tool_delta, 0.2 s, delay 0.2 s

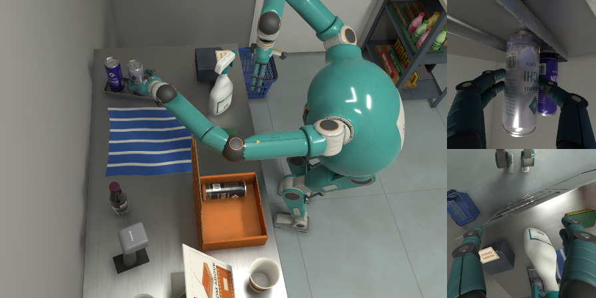R 211 1131 1036, 0 100 0, -22 0 -97, 126, tips 0 -75 146, 12 74 147, -12 74 147. L -242 1226 1064, -54 48 69, -79 1 -62, 49, tips 0 34 145, 12 -32 147, -12 -33 146. Base. Camera 1307, 6 85 53, 100 -7 0

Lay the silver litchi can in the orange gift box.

R500500500 L465496466497506510485t500477494i500518495m500517497
